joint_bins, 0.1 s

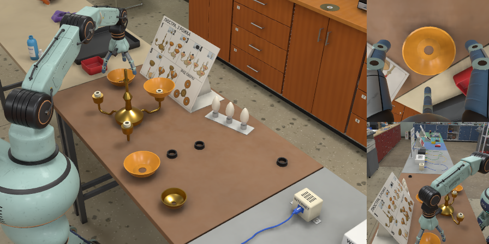R joints -17 57 46 -2 70 -71, 638 194 84, -1 -1 -100, 2 100 -1, 142, tips 0 -82 146, 71 41 146, -71 40 147. Torso joints 287. Base. Camera -790 -1125 1150, 67 46 -58, 56 -83 0

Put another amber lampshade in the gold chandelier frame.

128 130 125 128 130 127 255 128 128 128 128 128 128 128 128 128 128 128 128 128
